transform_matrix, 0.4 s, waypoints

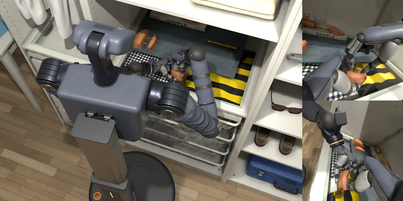R 427 -169 1030, 0 -1 -100, 61 79 0, 28, tips 15 25 125, 24 68 125, 6 68 125, -10 41 62, -21 39 56. L 428 -169 978, -9 -83 -56, -99 12 -1, 46, tips 16 -17 124, 25 -77 125, 7 -78 126, -10 -43 56, -22 -42 51. Base. Camera -547 -356 2424, 48 16 -86, 26 -97 -4
right matrix: -0.791 0.611 0.004 0.427 0.611 0.791 -0.006 -0.169 -0.007 -0.002 -1.000 1.030; gripper: 0.028; thumb: 0.015 0.025 0.125; index: 0.024 0.068 0.125; middle: 0.006 0.068 0.125; ring: -0.010 0.041 0.062; little: -0.021 0.039 0.056
left matrix: -0.071 -0.993 -0.093 0.428 -0.552 0.117 -0.825 -0.169 0.831 -0.007 -0.557 0.978; gripper: 0.046; thumb: 0.016 -0.017 0.124; index: 0.025 -0.077 0.125; middle: 0.007 -0.078 0.126; ring: -0.010 -0.043 0.056; little: -0.022 -0.042 0.051
base: 0.000 0.000 0.000

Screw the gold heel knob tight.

right matrix: -0.966 -0.257 0.005 0.428 -0.257 0.966 0.009 -0.168 -0.007 0.007 -1.000 1.031; index: 0.023 0.068 0.125; middle: 0.007 0.068 0.125; ring: -0.010 0.041 0.064; little: -0.021 0.039 0.059
left matrix: -0.066 -0.993 -0.098 0.427 -0.557 0.118 -0.822 -0.169 0.828 0.000 -0.561 0.973; gripper: 0.031; thumb: 0.018 -0.054 0.112; index: 0.022 -0.057 0.120; middle: 0.006 -0.058 0.120; little: -0.021 -0.041 0.051
base: 0.000 0.000 -0.001
